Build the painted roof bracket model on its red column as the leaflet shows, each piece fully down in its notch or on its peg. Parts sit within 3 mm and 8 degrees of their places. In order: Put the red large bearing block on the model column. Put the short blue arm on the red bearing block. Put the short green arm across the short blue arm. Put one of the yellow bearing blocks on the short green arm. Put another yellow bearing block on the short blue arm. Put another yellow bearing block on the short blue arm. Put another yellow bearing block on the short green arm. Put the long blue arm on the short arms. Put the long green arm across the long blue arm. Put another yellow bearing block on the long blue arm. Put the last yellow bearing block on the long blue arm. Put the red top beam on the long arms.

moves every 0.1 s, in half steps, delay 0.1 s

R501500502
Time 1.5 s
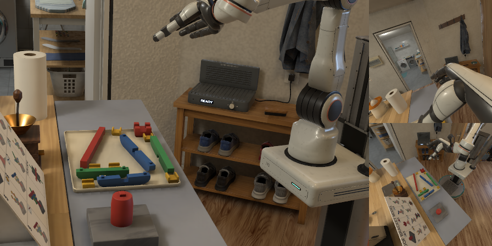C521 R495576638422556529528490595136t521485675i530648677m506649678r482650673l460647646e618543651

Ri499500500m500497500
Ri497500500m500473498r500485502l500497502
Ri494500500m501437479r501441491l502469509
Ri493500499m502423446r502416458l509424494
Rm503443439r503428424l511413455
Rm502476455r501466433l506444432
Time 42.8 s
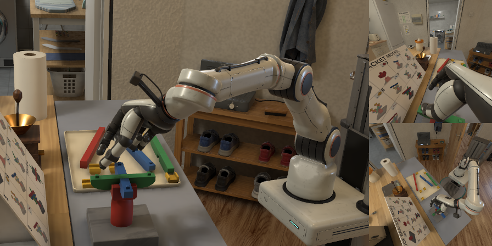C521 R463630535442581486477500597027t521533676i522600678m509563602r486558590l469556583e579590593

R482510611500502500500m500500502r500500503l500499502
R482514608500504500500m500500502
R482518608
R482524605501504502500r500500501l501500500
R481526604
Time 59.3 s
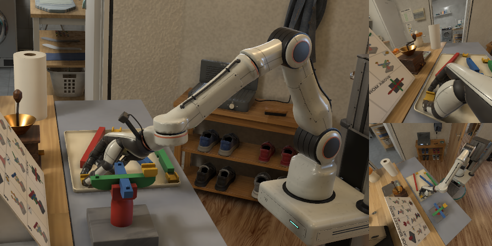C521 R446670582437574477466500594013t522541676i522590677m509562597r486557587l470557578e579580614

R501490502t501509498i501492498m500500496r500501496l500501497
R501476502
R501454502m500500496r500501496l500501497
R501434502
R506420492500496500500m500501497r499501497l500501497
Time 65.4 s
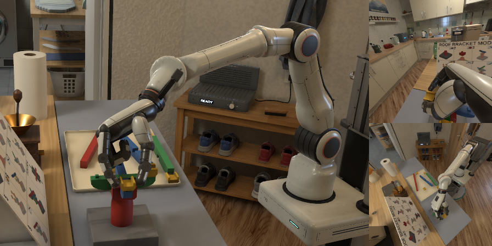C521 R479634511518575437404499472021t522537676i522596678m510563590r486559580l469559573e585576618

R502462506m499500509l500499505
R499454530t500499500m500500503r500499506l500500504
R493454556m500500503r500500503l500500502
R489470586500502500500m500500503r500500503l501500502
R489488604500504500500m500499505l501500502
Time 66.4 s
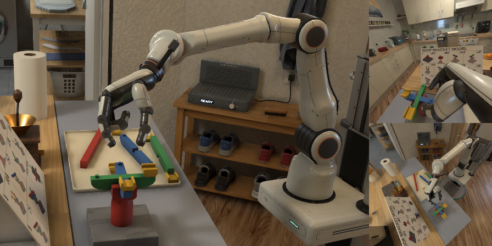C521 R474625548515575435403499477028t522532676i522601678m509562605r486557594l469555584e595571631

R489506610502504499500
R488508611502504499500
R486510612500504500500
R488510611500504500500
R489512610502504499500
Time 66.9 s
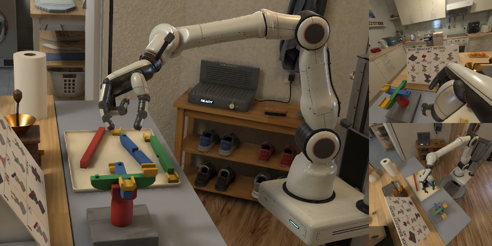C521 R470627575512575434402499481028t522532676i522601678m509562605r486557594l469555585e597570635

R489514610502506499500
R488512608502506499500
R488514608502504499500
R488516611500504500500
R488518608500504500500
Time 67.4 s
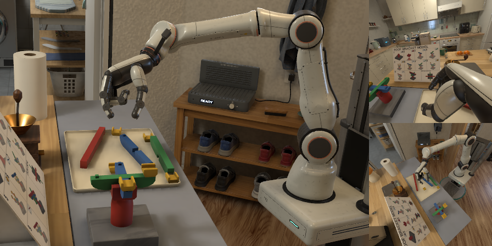C521 R466631607508575434401499487028t522532676i522601678m509562605r486557594l469555585e593571642

R488518608500504500500
R488522608502506499500
R489524607502506499500
R489524607500504500500
R488526605500504500500
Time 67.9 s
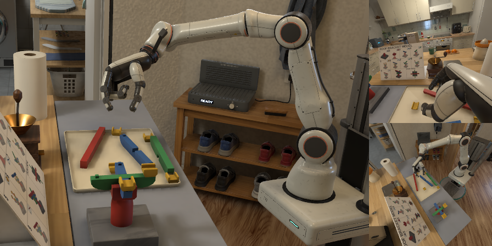C521 R463636637505575434400499492028t522532676i522601678m509562605r486557594l469555585e585575650

R489530604500506500500
R489534604
R488540600501504502500
R489546594503504500500
R493556580502504499500
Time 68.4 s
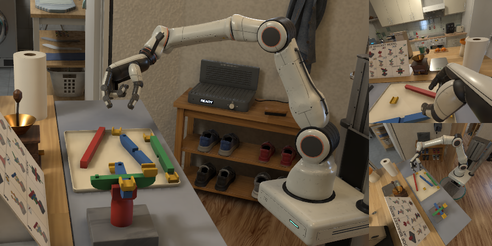C521 R459645663503574433400499495028t522532676i522601678m509562605r486557594l469555585e578581660

R495562562
R499558535
R500544513
R502522499
hold
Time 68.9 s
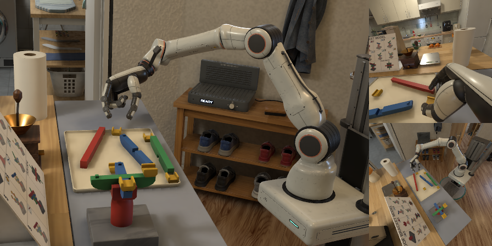C521 R457660677502575433400500497028t522532676i522601678m509562605r486557594l469555585e571588669

R503498497
hold
hold
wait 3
R502498496
hold
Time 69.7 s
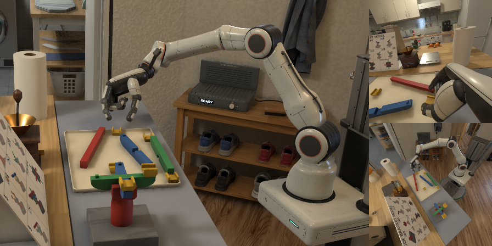C521 R457661677502575434400500497028t522532676i522601678m509562605r486557594l469555585e571588669

hold
hold
R504510499
R504522499500500503500
R503526500
R503522500
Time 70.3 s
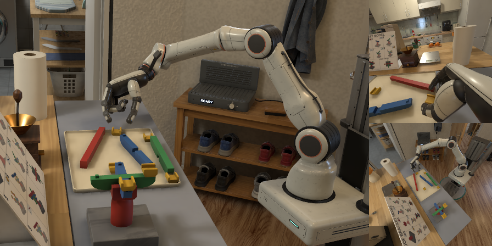C521 R457664676501575434400499497028t522532676i522601678m509562605r486557594l469555585e570588669

R503518500
R504512499
R511506498
R520500499
R526496499
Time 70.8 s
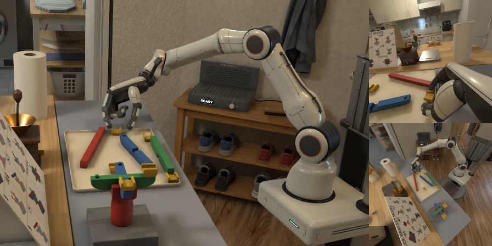C521 R459668677501575434400499497028t522532676i522601678m509562605r486557594l469555585e571588670

R523496499
R506496498
R490494498
R489496496
hold
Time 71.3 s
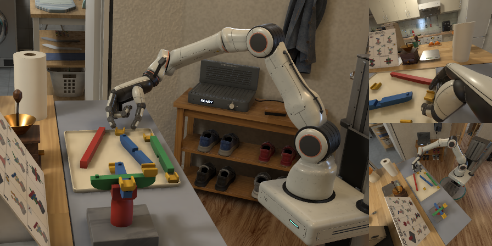C521 R460667677501575434400499497028t522532676i522601678m509562605r486557594l469555585e572588669

hold
hold
R497504500500504500500
R493510501500506500500
R494512500
R500512500500502500500
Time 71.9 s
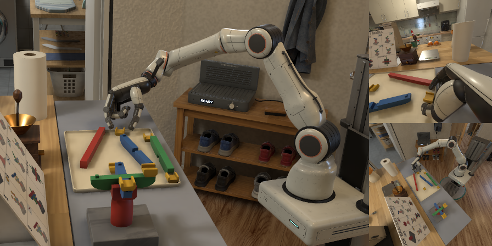C521 R459669677500575434400499499028t522532676i522601678m509562605r486557594l469555585e571588669

R502508499
hold
hold
hold
Rt500505500i500496500
Rt500510500i500490500
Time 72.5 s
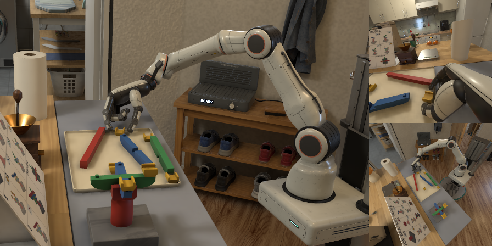C521 R458671677499575433400499500027t522532676i522601678m509562605r486557594l469555585e571588670

Rt500511500i500489500
Rt500509500i500490500
Rt500501499i500498499m500500499r500500499l501500499
Rt500504498i500495498m500500496r500500496l501501497
Rt500507497i501493497m500500495l501501496
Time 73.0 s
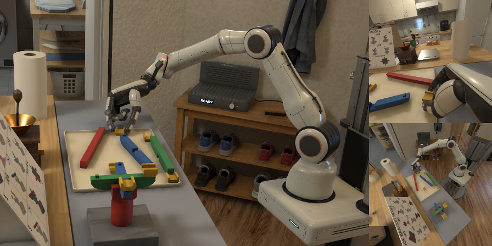C521 R458671677499575433400499500014t522541676i522591677m509562604r486557593l470555584e571588670

Rm500500495r500500496l501501496
Rt501508499m500500495r500500496l501501496
Rm500500496r500500496
Rm500500496r500500496l500501497
Ri500493499m500500496r500501496l500501497
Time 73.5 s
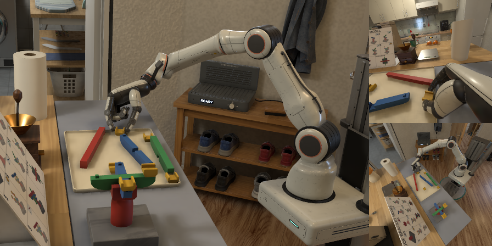C521 R458671677499575433400499500013t522542676i522591677m509562597r486557587l470557578e571588670

hold
R502488499m500500496r499501496l500501497
R502474499t500508498i501491498m500501496r499501496l500501497
R503452497
R502430496
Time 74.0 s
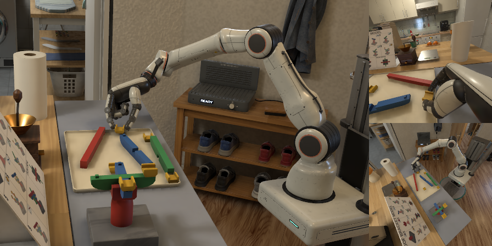C521 R458667677499575433400499500013t522543676i521591678m509563591r486558581l469559573e571588669

R503414482m500501499r500502499l500501499
R505414456
R508424433502496499500
R508436417t501509498r499502499
R507446410500494500500
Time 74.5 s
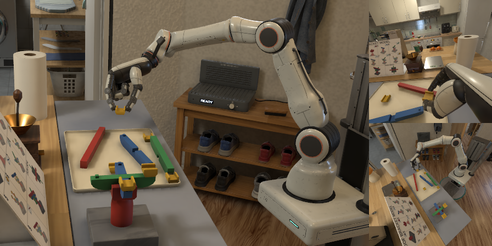C521 R460645664500575434400500499013t521543676i521591678m509564589r486560580l469560572e579579660

R510452404498494501500
R510460401500494500500
R509464400500492500500
R509468400499492498500
R509472400499494498500
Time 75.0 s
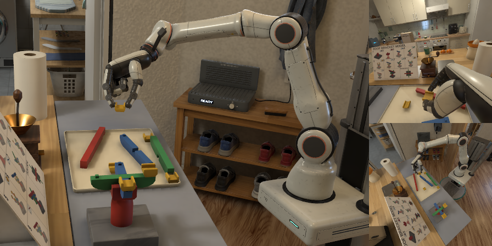C521 R462636639504575434400499493013t522543676i521591678m509564589r485561579l469560572e585575651

R510472399498494501500
R511476396498492501500
R511478396500492500500
R509478397500494500500
R511480396500494500500
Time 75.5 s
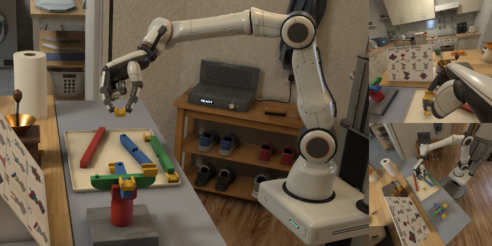C521 R464629609509575435401500486013t522543676i521591678m509564589r485561579l469560572e591572642

R511482396500494500500
R509484397498494501500
R509486397497494500500
R510490399497494500500
R509490394498494501500
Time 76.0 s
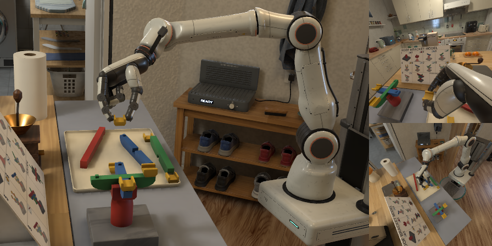C521 R467625583513575435402501481013t522543676i521591678m509564589r485561579l469560572e593571637

R509492394500494500500
R511494396500494500500
R510498401498494501500
R510502410
R508512433
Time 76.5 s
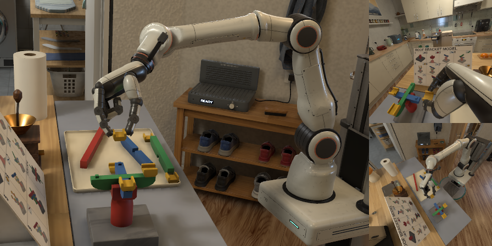C521 R470625552518575436403501474013t522543676i521591678m509564589r485561579l469560572e589573630

R506518464498500501500
R502520487
R500514500
R500508503
hold
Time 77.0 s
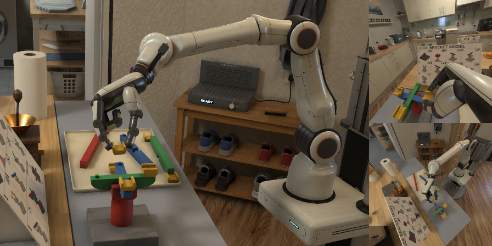C521 R470629547518575436403501474013t522543676i521591678m509564589r485561579l469560572e588573629

hold
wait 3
R503496503
R502496506
hold
hold
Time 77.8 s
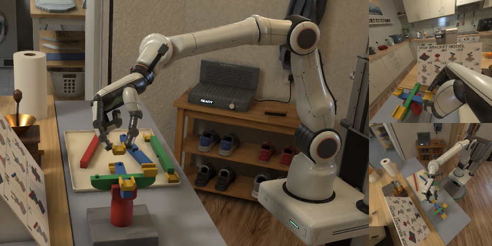C521 R470629548518575436403501474013t522543676i521591678m509564589r485561579l469560572e588573629

hold
R506502489498500501500
R509506477497500503500
R512508471497502503500t500508498
R512506474497502503500
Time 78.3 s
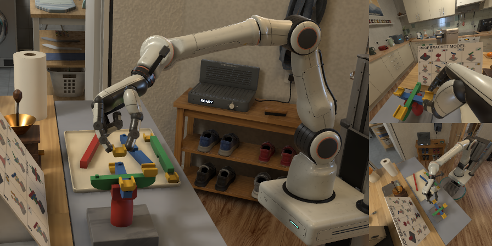C521 R471630544517574435403499474013t522543676i521591678m509564589r485561579l469560572e589573628

R508504485
R503504497
R501508502498500501500
R501508502
R501508502500498500500
